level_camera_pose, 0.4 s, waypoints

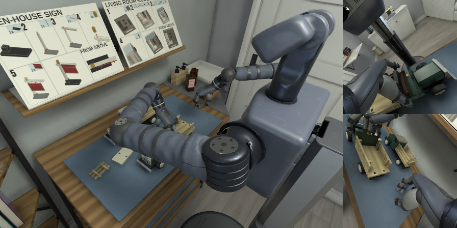R 200 670 906, 0 100 0, -99 0 11, 16, tips 14 32 124, 24 62 126, 7 62 125, -10 40 66, -21 39 59. L 1 686 684, -2 100 -6, -77 2 63, 96, tips 15 11 123, 23 -104 125, 7 -106 126, -10 -40 66, -22 -39 59. Base. Camera 820, 3 63 78, 100 -5 0
R550668476500600500401500511016t500500500i500500500m500500500r500500500l500500500 L500672421498600494423502563096t500500500i500500500m500500500r500500500l500500500 B500500500

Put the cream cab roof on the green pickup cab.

R550668476501600500401501512016i499500500r500501499 L498662419498600494414502551095t499500500i500499500m500501500
